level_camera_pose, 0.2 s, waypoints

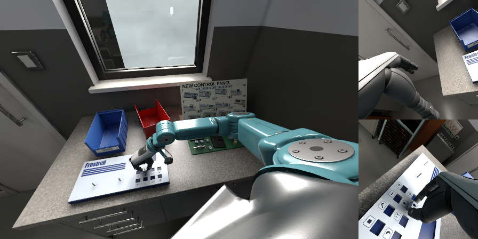R -154 515 259, -2 100 -2, -98 -2 -18, 5, tips 15 32 124, 16 60 125, 7 44 63. L -485 213 29, 0 100 0, 60 0 -80, 96, tips 15 12 123, 21 -106 124, 4 -106 125. Base. Head -37 41. Camera 565, 0 66 75, 100 0 0
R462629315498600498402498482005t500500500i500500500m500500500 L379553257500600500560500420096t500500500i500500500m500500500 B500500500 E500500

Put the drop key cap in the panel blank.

R462630315498600498402498482000t501513496i501488496 L379554257
